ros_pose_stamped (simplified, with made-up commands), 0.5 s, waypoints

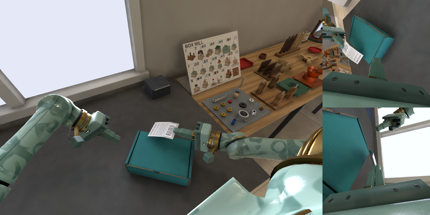R 382 -279 137, 81 56 -17, 13 11 99, 0. L 469 -72 145, -32 -55 -77, 38 67 -64, 0. Base. Head -32 46. Camera 122 -43 629, 58 -37 -72, -54 -84 0
right_pose: {position: {x: 0.3820, y: -0.2787, z: 0.1374}, orientation: {x: 0.349, y: 0.680, z: 0.568, w: 0.305}}
right_gripper: {position: 0.0000}
left_pose: {position: {x: 0.4694, y: -0.0716, z: 0.1448}, orientation: {x: -0.241, y: -0.910, z: 0.326, w: 0.089}}
left_gripper: {position: 0.0000}
base: {forward: 0.0000, left: 0.0000, turn_left: 0.000}
head: {pan: -0.565, tilt: 0.806}

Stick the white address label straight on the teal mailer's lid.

right_pose: {position: {x: 0.3207, y: -0.2451, z: 0.1385}, orientation: {x: 0.290, y: 0.709, z: 0.592, w: 0.250}}
left_pose: {position: {x: 0.4695, y: -0.0715, z: 0.1448}, orientation: {x: -0.241, y: -0.910, z: 0.326, w: 0.089}}
left_gripper: {position: 0.0002}
